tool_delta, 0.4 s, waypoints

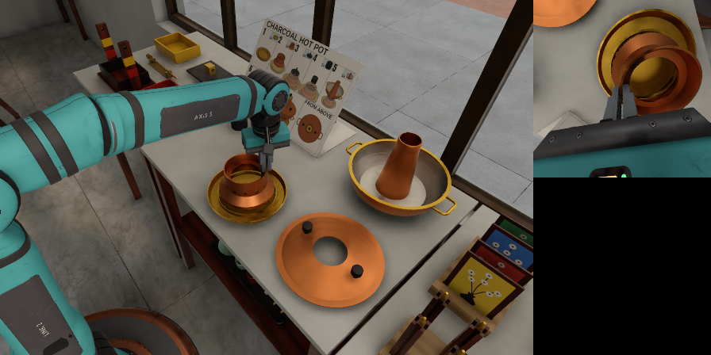R -6 647 662, -1 100 0, -96 -1 -30, 5. Camera 1545, 0 72 69, 100 1 0

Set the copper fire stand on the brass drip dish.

R499500521500501499495
